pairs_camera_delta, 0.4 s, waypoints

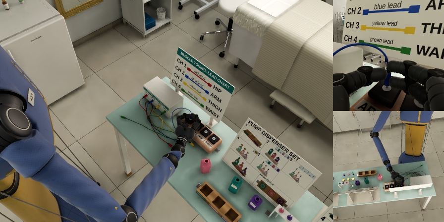R 147 26 1762, 33 -72 61, 95 26 -19, 1, tips 0 -14 160, 15 7 162, -15 12 161. Base. Camera 2337, 0 -60 -80

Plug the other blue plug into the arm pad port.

position x=-1 y=+3 z=+3 rotation rx=+0.0 ry=+0.0 rz=+0.0 grip=-1 thumb thumb_x=+0 thumb_y=+20 thumb_z=-14 index index_x=+0 index_y=-16 index_z=-11 middle middle_x=+0 middle_y=-18 middle_z=-10 | base forward=+0 left=+0 turn_left=+0.0
